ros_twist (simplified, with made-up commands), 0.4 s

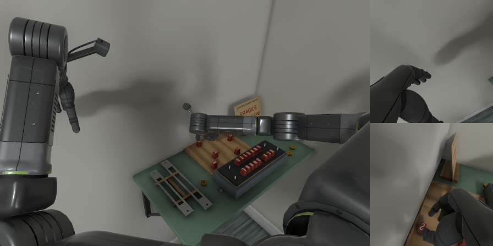R 634 -223 65, 44 -1 -90, -3 -100 0, 14, tips 14 26 124, 15 67 125, 6 43 74, -10 41 66, -21 39 59. L 556 289 413, 0 0 -100, -100 0 0, 96, tips 15 12 123, 21 -106 124, 4 -106 125, -13 -107 122, -28 -104 102. Base. Camera 18 349 704, 66 -51 -56, -61 -79 0

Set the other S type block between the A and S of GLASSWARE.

right_twist: {linear: {x: 0.020, y: 0.011, z: -0.018}, angular: {x: 0.00, y: -0.05, z: -0.11}}
right_gripper: {position: 0.014}
right_thumb: {thumb_x: 0.000, thumb_y: 0.000, thumb_z: 0.000}
right_index: {index_x: 0.000, index_y: 0.000, index_z: 0.000}
right_middle: {middle_x: 0.000, middle_y: 0.000, middle_z: 0.000}
right_ring: {ring_x: 0.000, ring_y: 0.000, ring_z: 0.000}
right_little: {little_x: 0.000, little_y: 0.000, little_z: 0.000}
left_twist: {linear: {x: -0.001, y: 0.000, z: 0.000}, angular: {x: 0.00, y: 0.00, z: 0.00}}
left_gripper: {position: 0.096}
left_thumb: {thumb_x: 0.000, thumb_y: 0.000, thumb_z: 0.000}
left_index: {index_x: 0.000, index_y: 0.000, index_z: 0.000}
left_middle: {middle_x: 0.000, middle_y: 0.000, middle_z: 0.000}
left_ring: {ring_x: 0.000, ring_y: 0.000, ring_z: 0.000}
left_little: {little_x: 0.000, little_y: 0.000, little_z: 0.000}
cmd_vel: {linear: {x: 0.000, y: 0.000}, angular: {z: 0.000}}
